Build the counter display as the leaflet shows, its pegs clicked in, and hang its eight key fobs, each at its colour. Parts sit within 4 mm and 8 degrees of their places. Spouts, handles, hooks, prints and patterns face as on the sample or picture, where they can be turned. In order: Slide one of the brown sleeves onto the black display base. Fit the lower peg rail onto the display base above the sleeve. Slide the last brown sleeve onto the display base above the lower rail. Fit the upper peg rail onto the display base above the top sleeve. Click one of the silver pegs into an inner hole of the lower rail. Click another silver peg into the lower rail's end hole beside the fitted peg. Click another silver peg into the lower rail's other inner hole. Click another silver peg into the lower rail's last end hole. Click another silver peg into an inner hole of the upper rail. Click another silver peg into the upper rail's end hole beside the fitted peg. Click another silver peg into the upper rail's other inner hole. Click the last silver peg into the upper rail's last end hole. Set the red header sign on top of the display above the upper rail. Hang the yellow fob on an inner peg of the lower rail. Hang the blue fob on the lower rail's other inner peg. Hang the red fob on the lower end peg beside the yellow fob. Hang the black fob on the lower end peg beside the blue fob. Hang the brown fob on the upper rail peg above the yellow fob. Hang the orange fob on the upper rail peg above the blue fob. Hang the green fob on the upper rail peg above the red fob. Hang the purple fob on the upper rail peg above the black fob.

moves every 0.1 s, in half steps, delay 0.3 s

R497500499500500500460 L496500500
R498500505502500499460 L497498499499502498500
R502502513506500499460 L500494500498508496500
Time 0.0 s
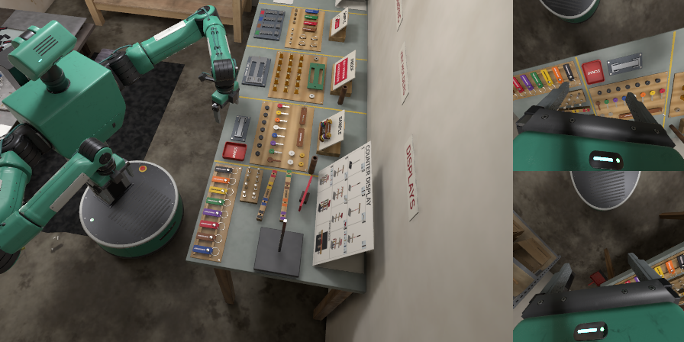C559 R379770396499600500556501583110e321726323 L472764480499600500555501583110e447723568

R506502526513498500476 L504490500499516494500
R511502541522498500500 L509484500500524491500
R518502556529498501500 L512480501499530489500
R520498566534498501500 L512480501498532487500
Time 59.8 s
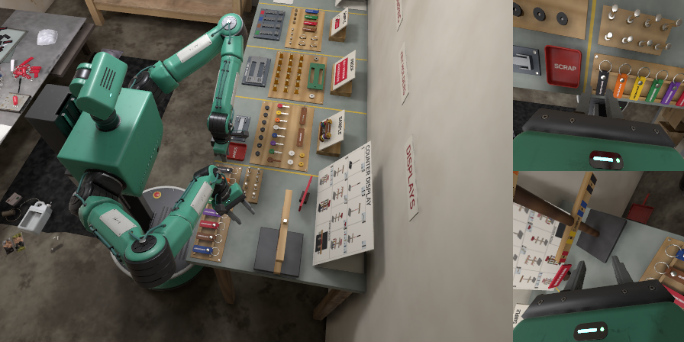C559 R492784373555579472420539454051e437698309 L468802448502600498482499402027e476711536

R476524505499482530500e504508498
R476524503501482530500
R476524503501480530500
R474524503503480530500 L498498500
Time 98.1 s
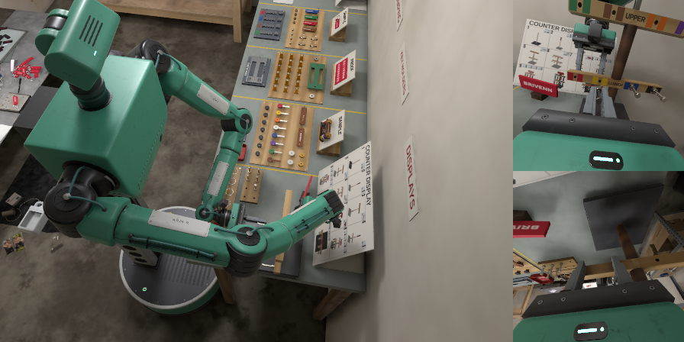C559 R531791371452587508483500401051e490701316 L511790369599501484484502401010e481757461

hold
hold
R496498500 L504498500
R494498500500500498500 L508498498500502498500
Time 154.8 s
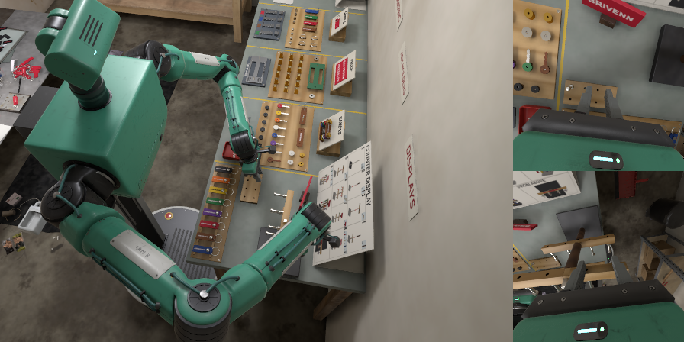C559 R524757337479598504483500401051e473667275 L504798426525597495481500402025e467744517

L497518542505498520500
L497510522504498510500
L496504508502500504500
hold
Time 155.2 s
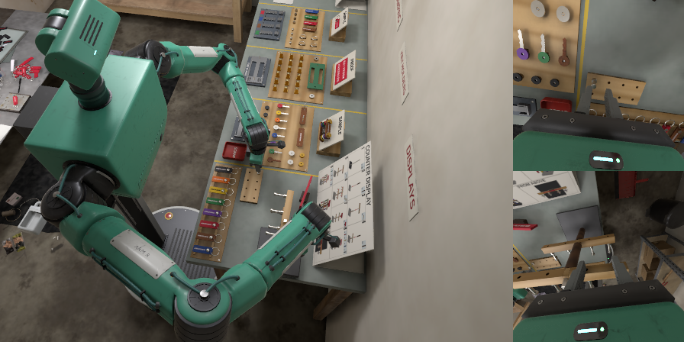C559 R524757337479598504483500401051e473667275 L504805441503600500483500402025e465737525

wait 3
L498498498
L498498496
hold
hold
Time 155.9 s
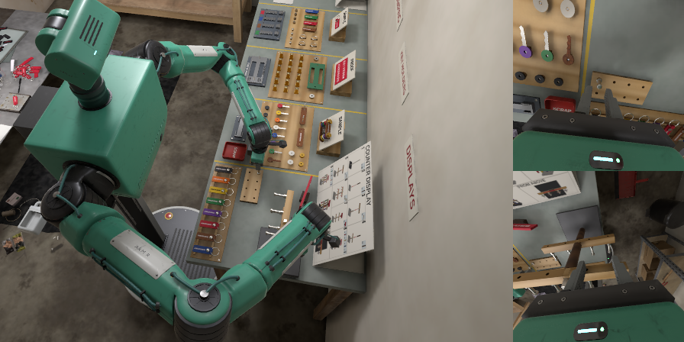C559 R524757337479598504483500401051e473667275 L503806443499600501483501402025e465736526

hold
L498508500
L498520500
L498534500
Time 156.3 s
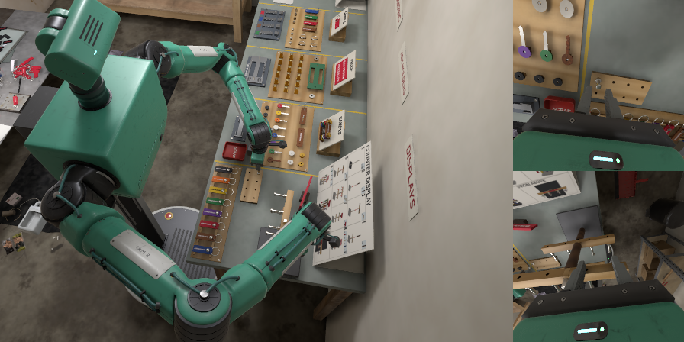C559 R524757337479598504483500401051e473667275 L503806443499600501483501402025e465736525

L500544500
L498540498
L498532498
L498520500
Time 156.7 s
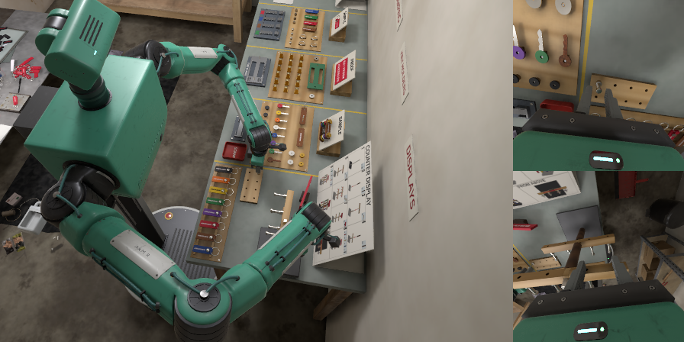C559 R524757337479598504483500401051e473667275 L504812443499600501483501402025e464738524

L498508500
L498502500
hold
L498498500502500500476
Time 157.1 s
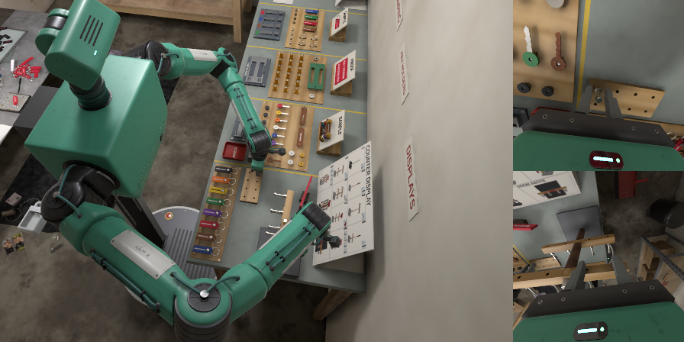C559 R524757337479598504483500401051e473667275 L504818443499600501483501402025e463740523

hold
hold
hold
L498496498
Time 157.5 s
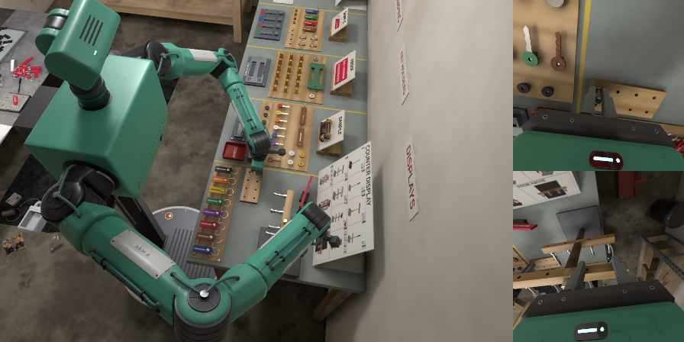C559 R524757337479598504483500401051e473667275 L503819443499600502483501402010e463741523

L498486498
L498472496498500498500
L499458476498500490500
L499448452497500480500
L498450430495500472500
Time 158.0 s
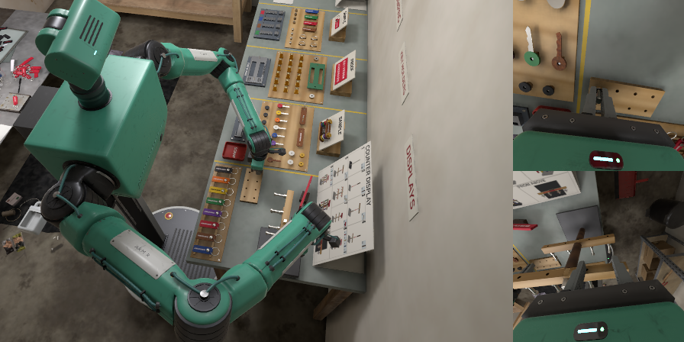C559 R524757337479598504483500401051e473667275 L504817443500600501483501402010e464740523

L497454416493500466500e507536458
L497456412493500462500
L497456410493498462500
L497456412495500464500
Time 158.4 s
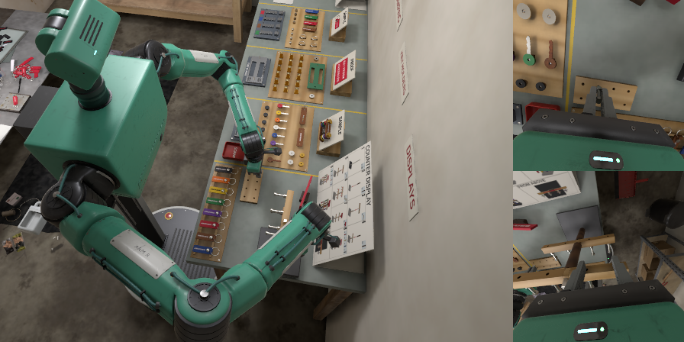C559 R524757337479598504483500401051e473667275 L504807431516599498483501402010e465742520

L497454412495500464500
L497454412493500462500
L497454412493500462500
L495452412493500464500
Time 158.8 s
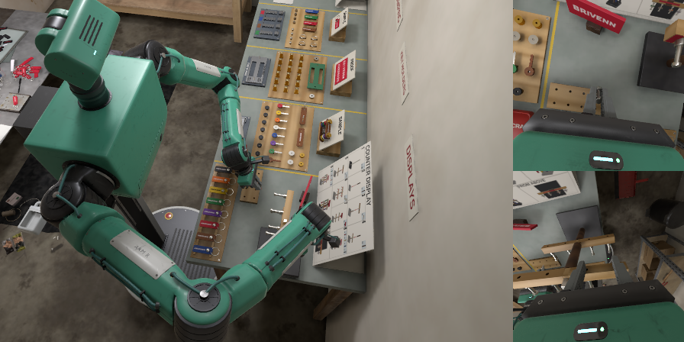C559 R524757337479598504483500401051e473667275 L504797411543590494483502401010e467751508

L495452414495500464500
L497452414495500462500
L495452414493500462500
L493450414493502464500
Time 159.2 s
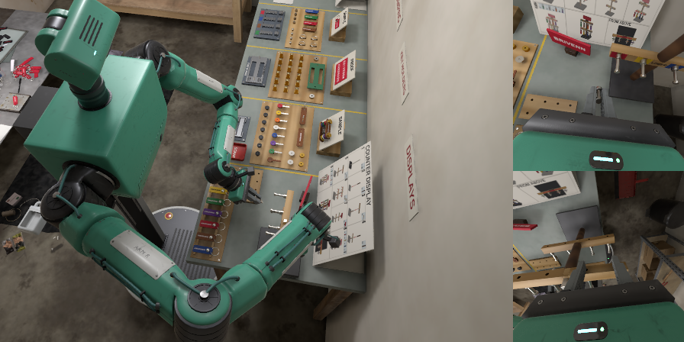C559 R524757337479598504483500401051e473667275 L503787391566574490484502401010e471758490

L493450414493502464500
L493450414493500464500
L493450416493500464500
L493448414493500462500
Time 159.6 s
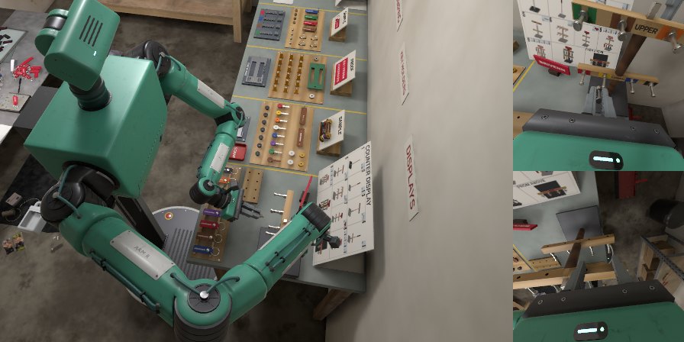C559 R524757337479598504483500401051e473667275 L503777372584552487483502401010e474762471

L491450416493500462500
L492450418495502464500
L496452422495502468500
L510462436495500474500
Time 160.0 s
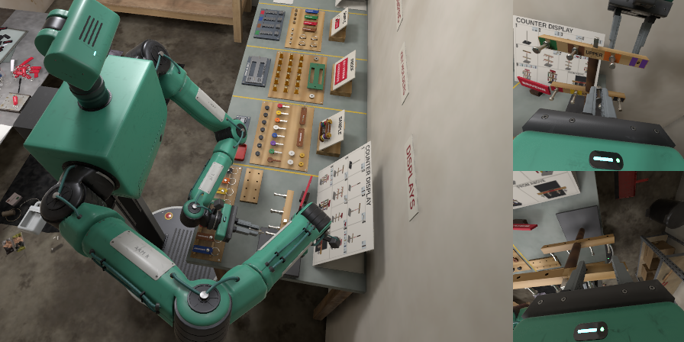C559 R524757337479598504483500401051e473667275 L502766352596525485484502401010e475762450

L525474455495500482500
L529486475498502492500
L528494491
L516498502
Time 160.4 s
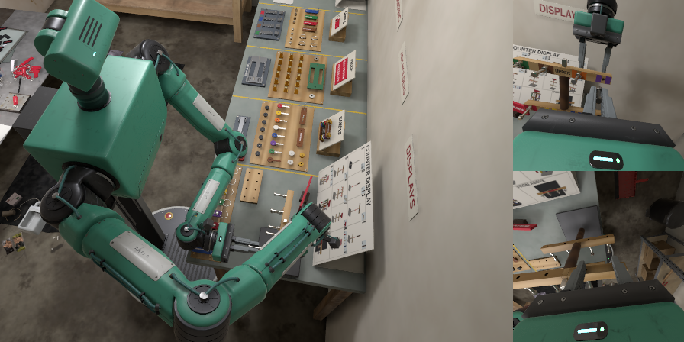C559 R524757337480598504483500401051e473667275 L503757336599503485485502401010e476758433

hold
L498498502500500498500
hold
hold
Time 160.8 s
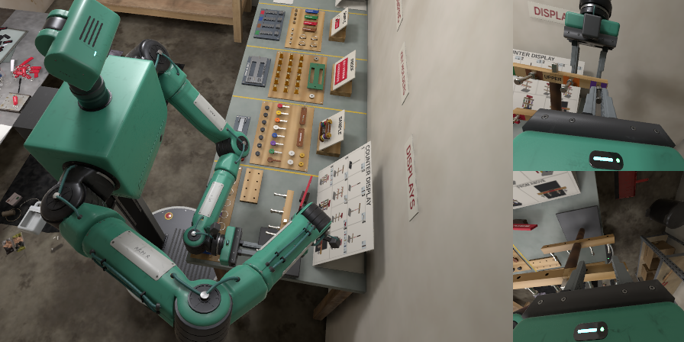C559 R524757337479598504483500401051e473667275 L509756333599501484484502401010e478756431

hold
hold
L498498506
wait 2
L498498504
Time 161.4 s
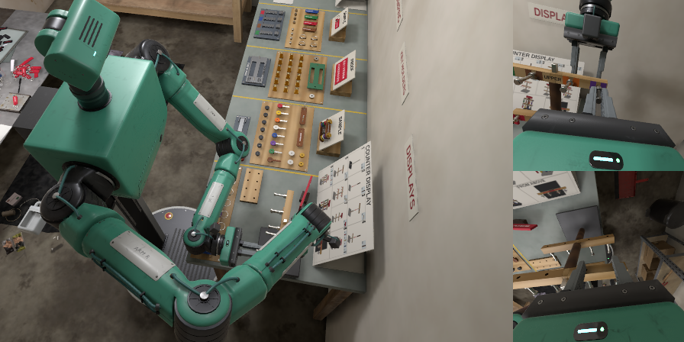C559 R524757337480598504483500401051e473667275 L509756333599500484484502401010e478755431

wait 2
R498498500 L498498502
L500500500500498500500
L502500500
L504500500
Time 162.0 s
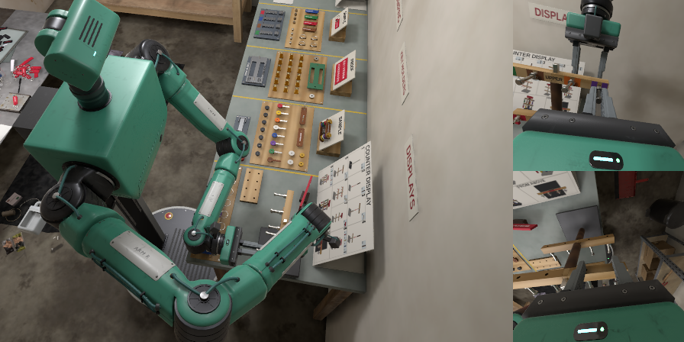C559 R524757337480598504483500401051e473667275 L509756334599500484484502401010e478756432

R498498502 L506500502
L508498502
L508498502
L508498502
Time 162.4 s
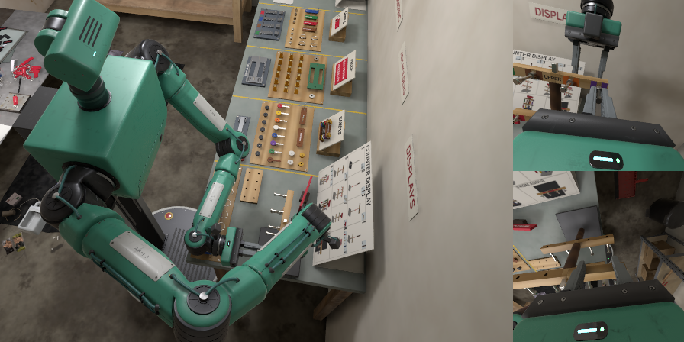C559 R524757337480598504483500401051e473667275 L510756333599500485485502401010e478755431

R496498502 L510498500
L510496500
R490498504 L510496502
R488498504 L514498502
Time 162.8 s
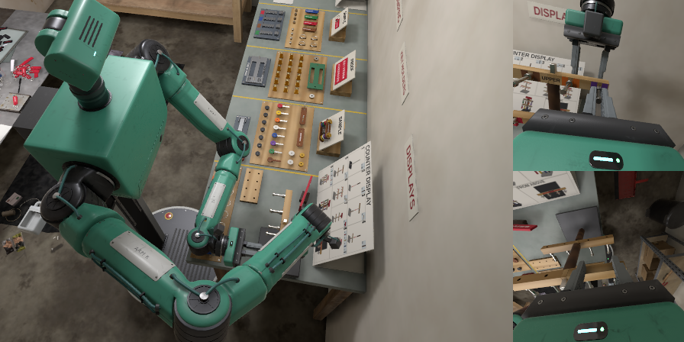C559 R525757336480598504483500402051e473667275 L512757333599500485485502401010e478755431

R484500506 L516498502
R482500507 L518496501
R480502507 L520496501
R476502507 L520496501
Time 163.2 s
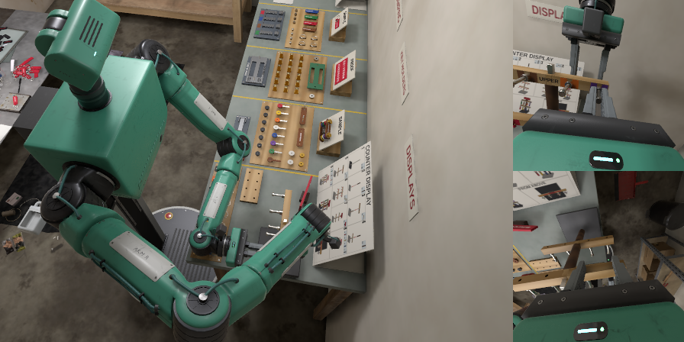C559 R525756336481598504483500401051e473667275 L513757332599500484484502401010e479755431

L522496501
R476502507 L520496503
R480502505 L514496504e512490502
R486502504 L508496506
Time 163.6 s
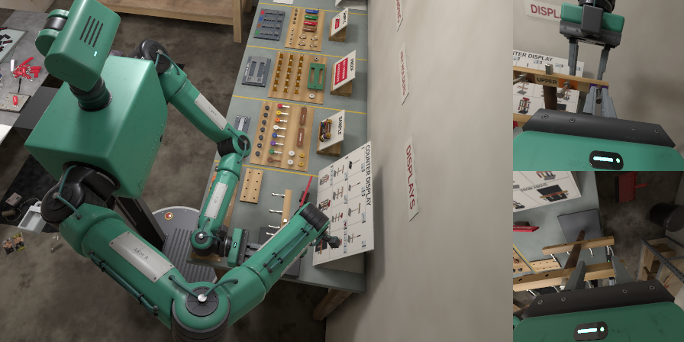C559 R525756336483598503483500401051e473666274 L514757332599500484484502401010e479754431

R492502504 L502496506
R496502504 L496498506
R498500504 L496498506
hold
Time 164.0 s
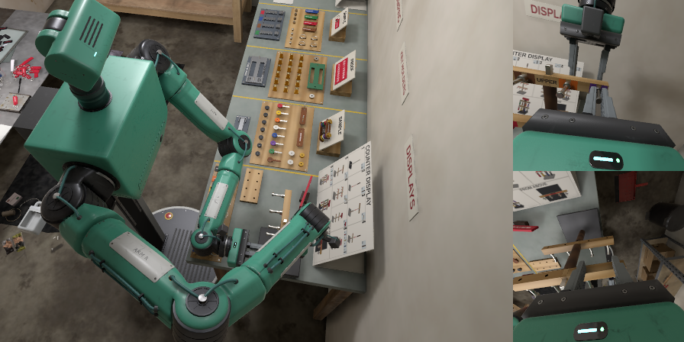C559 R525756336482598503483500401051e473667274 L514756332599500484484502401010e480754431

hold
R498498502 L498498504
R498496502 L498498504500500500514
R502482502e502488506
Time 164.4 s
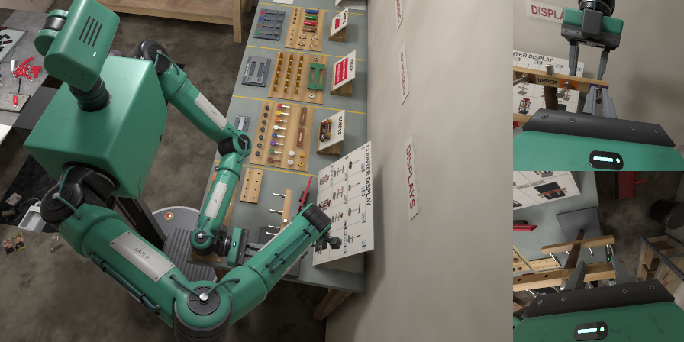C559 R525757336480598504483500401051e473668275 L514756332599500484484502401010e480754431

R504466500 L494498504
R496448492 L478498507
R481436483500500502500 L462496509498500502511
R459440467500502504500e465474465 L452486515496500506500
R439450456500500506500e451476451 L455476523494498510500
